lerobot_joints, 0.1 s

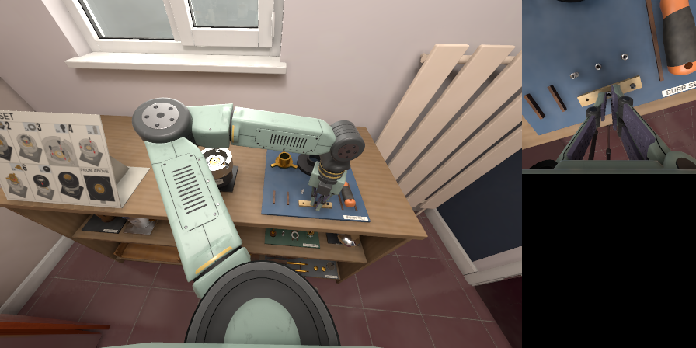R joints -38 108 86 129 74 82 -66, 550 -176 38, 1 0 -100, -41 -91 -1, 8. Torso joints 593. Base. Camera 235 1 521, 67 1 -74, 1 -100 0
{"j1.pos": -37.8, "j2.pos": 108.1, "j3.pos": 86.0, "j4.pos": 128.8, "j5.pos": 73.7, "j6.pos": 82.0, "j7.pos": -66.5, "grip.pos": 6, "t1.pos": 593.2, "forward.pos": 0.0, "left.pos": 0.0, "turn_left.pos": 0.0}

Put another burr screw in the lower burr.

{"j1.pos": -38.4, "j2.pos": 109.2, "j3.pos": 83.5, "j4.pos": 128.0, "j5.pos": 71.3, "j6.pos": 83.4, "j7.pos": -65.6, "grip.pos": 0, "t1.pos": 593.2, "forward.pos": -0.1, "left.pos": 0.0, "turn_left.pos": 0.0}
